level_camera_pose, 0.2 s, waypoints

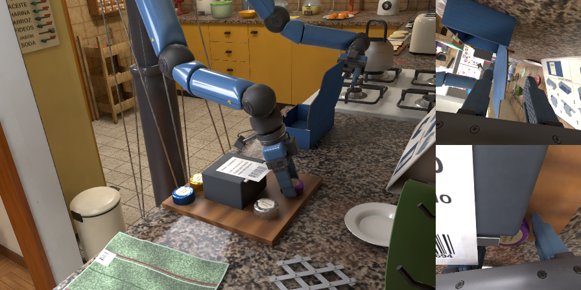R 136 506 815, 30 95 -8, 25 0 97, 63. L 402 414 1302, -45 39 -80, 89 11 -44, 44. Base. Camera 542, -3 43 90, 100 8 0
R534627454530595492525500597063 L601604575455539420589511456044 B500500500

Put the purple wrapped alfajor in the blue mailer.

R534627454530595493525499597057
